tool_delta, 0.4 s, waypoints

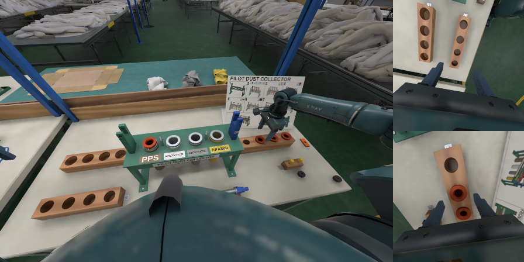R 341 499 433, -1 100 0, -16 0 99, 69. L -472 288 133, 0 100 1, 16 1 -99, 70. Base. Head -10 48. Camera 619, 0 75 67, 100 0 0

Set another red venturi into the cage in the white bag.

R500500544500500500500 L500500500
